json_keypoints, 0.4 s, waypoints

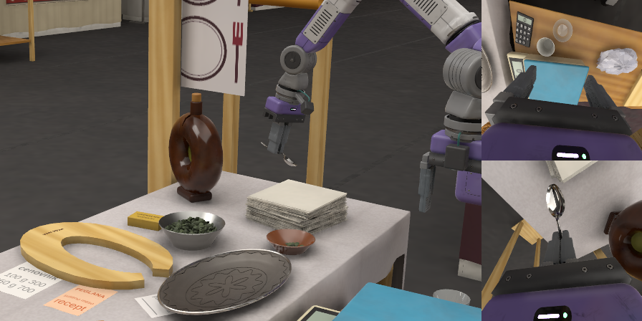R 47 -660 115, 7 -18 -98, 93 -34 13, 6. L 474 -90 198, 0 0 -100, 0 100 0, 94. Camera 1705 243 616, -82 -50 -27, -53 85 4
{"right": {"points": [38.3, -638.8, 232.5, 35.0, -655.9, 113.0, 59.4, -664.9, 116.5]}, "left": {"points": [474.4, -90.2, 318.5, 474.4, -33.3, 198.4, 474.4, -147.3, 198.5]}}

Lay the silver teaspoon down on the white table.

{"right": {"points": [1.2, -718.5, 190.6, -0.2, -711.7, 70.4, 16.6, -722.8, 71.3]}, "left": {"points": [474.1, -90.5, 318.6, 474.2, -33.5, 198.5, 474.2, -147.5, 198.6]}}
